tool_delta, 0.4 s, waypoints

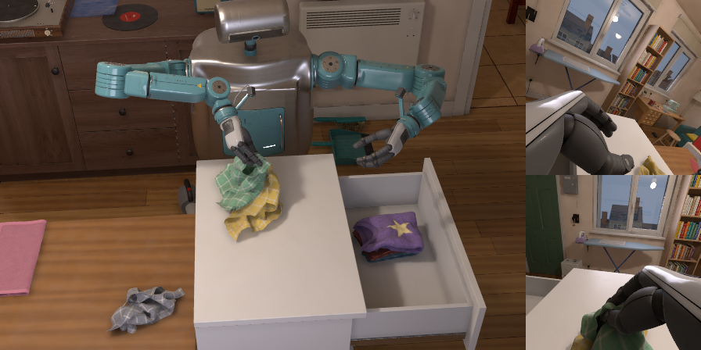R -39 1242 1522, 59 78 -21, -18 -13 -98, 0, tips 19 45 123, 22 55 127, 5 37 119. L 234 1188 1489, -95 32 -4, -4 0 100, 41, tips 15 -19 124, 15 -77 126, 4 -74 126. Base. Camera 1600, -1 65 76, 100 2 0

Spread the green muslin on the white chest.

R483484536517488483500t502531482i496471485m500498499 L498500495500500500500t500500500i499500499m501500500
